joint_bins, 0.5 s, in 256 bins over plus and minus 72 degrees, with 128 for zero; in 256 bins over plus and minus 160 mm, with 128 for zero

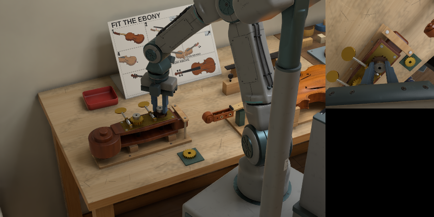R joints 25 24 29 115 -17 45 -101, 503 -7 133, 1 -1 -100, -90 -43 0, 24. Torso joints 495. Base. Camera -614 970 1173, 61 -54 -57, -68 -74 -3

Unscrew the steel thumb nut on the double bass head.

149 135 155 128 109 132 37 0 128 128 128 128
